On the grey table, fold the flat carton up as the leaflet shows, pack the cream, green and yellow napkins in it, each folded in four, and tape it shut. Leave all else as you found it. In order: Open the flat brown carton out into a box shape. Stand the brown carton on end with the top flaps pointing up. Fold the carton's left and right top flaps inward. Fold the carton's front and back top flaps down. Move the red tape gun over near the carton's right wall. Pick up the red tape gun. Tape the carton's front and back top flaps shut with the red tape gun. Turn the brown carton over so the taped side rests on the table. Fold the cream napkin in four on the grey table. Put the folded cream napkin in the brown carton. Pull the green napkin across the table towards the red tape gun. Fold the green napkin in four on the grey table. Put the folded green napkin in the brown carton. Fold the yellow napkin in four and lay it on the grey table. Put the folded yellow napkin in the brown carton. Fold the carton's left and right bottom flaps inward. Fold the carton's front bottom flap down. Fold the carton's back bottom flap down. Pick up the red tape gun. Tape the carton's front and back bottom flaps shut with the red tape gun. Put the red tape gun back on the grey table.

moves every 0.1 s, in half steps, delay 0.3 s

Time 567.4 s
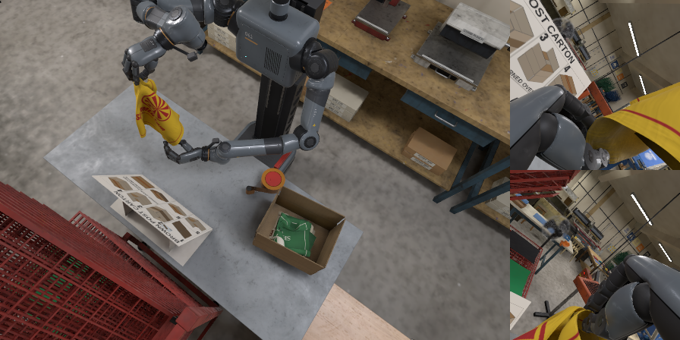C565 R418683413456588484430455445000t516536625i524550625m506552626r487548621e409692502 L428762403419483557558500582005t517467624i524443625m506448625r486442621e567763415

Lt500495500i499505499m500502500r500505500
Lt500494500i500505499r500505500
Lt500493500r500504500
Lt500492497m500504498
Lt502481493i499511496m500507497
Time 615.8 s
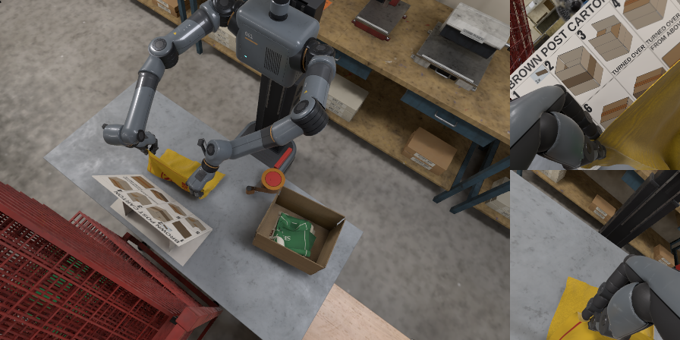C565 R401782404488598484568520570000t510541623i523544623m506554627r487548621e426712470 L457782362495600493566508575000t516460624i524450625m506452625r487452621e550684385

R500500500
L502500504
R502500501498496499500 L506500509499498502500
R502502504498494499500 L510502514499496502500
R503504509500494500500 L514504522499494502500e503498499
R506506512500494500500 L516506526497492501500
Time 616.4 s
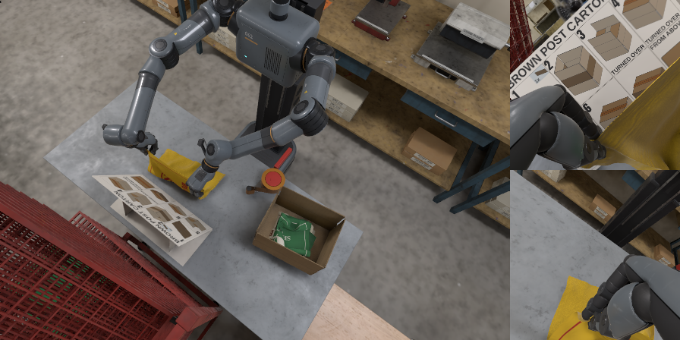C565 R401782403488598483568520571000t510541623i523544623m506554627r487548621e426712470 L457782363495600493565509575000t516460624i524450625m506452625r487452621e551685385

R506508512500492500500 L516508526497492501500
R506508512500492500500 L516510526499492502500
R506510512500494500500 L517510524499492502500
R509512511500494500500 L516510523497494501500
R508512513500494500500 L515512525497496501500
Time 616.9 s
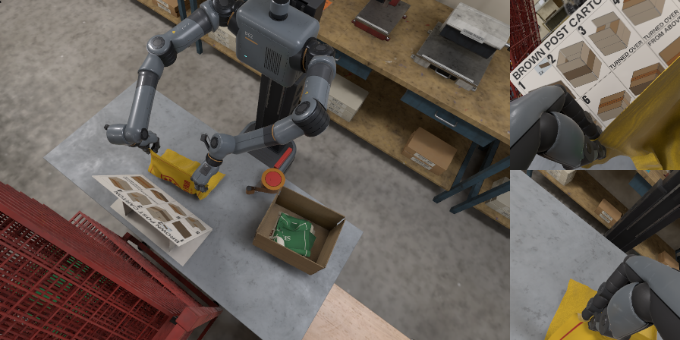C565 R402784406489598482563520575000t510541623i523544623m506554627r487548621e423713474 L461784369494599491560511579000t516460624i524450625m506452625r487452621e552685384

R508514513499496502500 L515516525497496501500
R510516514 L514516522496496502500e498510499
R510518514498498499500e489500516 L514518522e496510499
R510518514498496499500 L514520522499496502500e496512499
R508520513499496502500 L514520522497496501500
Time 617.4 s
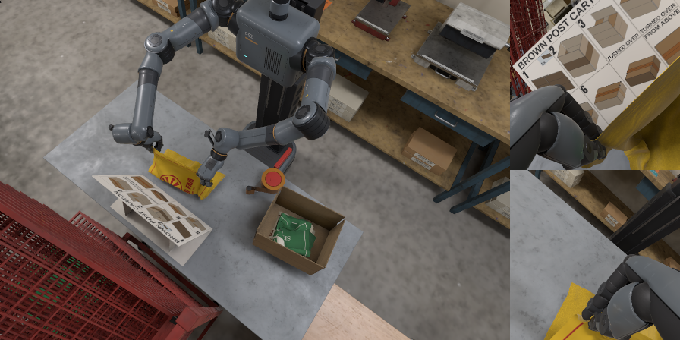C565 R404787409489598482559521578000t510541623i523544623m506554627r487548621e421714477 L465787375494599488556513582000t516460624i524450625m506452625r487452621e553688384

R507520515499498502500 L512522521497498501500
R510522514497498501500 L512522518497498501500
R510522514498496499500 L512522518499496502500
R510520514500496500500 L512520518498496503500
R510522514 L512522518496498502500
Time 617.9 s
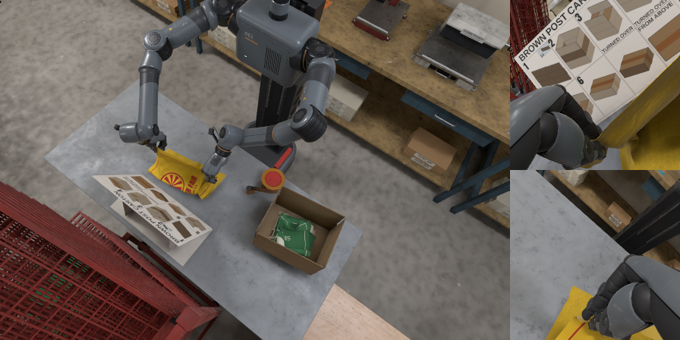C565 R407793413489597479557523579000t510541623i523544623m506554627r487548621e418716483 L469793381493599485554516583000t516460624i524450625m506452625r487452621e551693383

R510524514499498502500 L512524518497498501500
R508522513 L511524520497498501500
R508522513498498499500 L512524518496498502500e503536499
R508524513498498499500 L512524518496498502500e507542500
R509524511 L511524515496498502500
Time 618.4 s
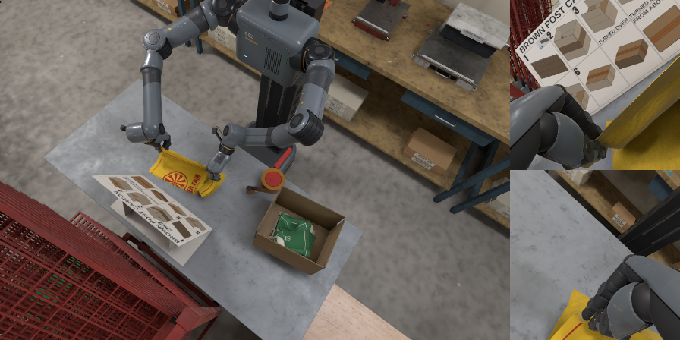C565 R409799416489597479555524580000t510541623i523544623m506554627r487548621e417718486 L471799385491598483551519584000t516460624i524450625m506452625r487452621e551698383

R510524510499498502500 L511524515
R509526511 L511526515496498502500
R506524512497498501500 L510526514496498502500
R505528511 L508528513496498502500
R506530509 L506528509e504538505
